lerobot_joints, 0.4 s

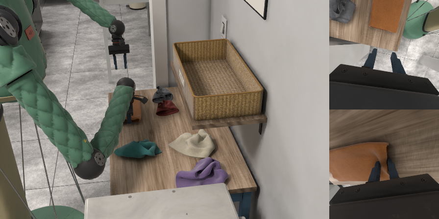R joints 28 16 -70 107 36 -88 75, 495 157 796, 0 21 -98, -2 -98 -21, 22. L joints 17 89 -51 122 87 -52 -61, 477 483 930, 1 -31 -95, -100 -1 -1, 40. Torso joints 857. Base. Camera 495 -1550 1871, 9 85 -52, 99 -12 -3
{"right_j1.pos": 28.2, "right_j2.pos": 16.4, "right_j3.pos": -70.1, "right_j4.pos": 106.8, "right_j5.pos": 35.5, "right_j6.pos": -88.4, "right_j7.pos": 75.1, "right_grip.pos": 20, "left_j1.pos": 17.1, "left_j2.pos": 89.0, "left_j3.pos": -51.1, "left_j4.pos": 122.0, "left_j5.pos": 87.0, "left_j6.pos": -51.6, "left_j7.pos": -61.3, "left_grip.pos": 36, "t1.pos": 856.8, "forward.pos": 0.0, "left.pos": 0.0, "turn_left.pos": 0.0}

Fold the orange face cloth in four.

{"right_j1.pos": 26.4, "right_j2.pos": 17.3, "right_j3.pos": -68.4, "right_j4.pos": 107.2, "right_j5.pos": 36.3, "right_j6.pos": -82.8, "right_j7.pos": 73.7, "right_grip.pos": 9, "left_j1.pos": 17.1, "left_j2.pos": 89.1, "left_j3.pos": -51.1, "left_j4.pos": 122.0, "left_j5.pos": 87.1, "left_j6.pos": -51.7, "left_j7.pos": -61.3, "left_grip.pos": 36, "t1.pos": 856.5, "forward.pos": 0.0, "left.pos": 0.0, "turn_left.pos": 0.0}
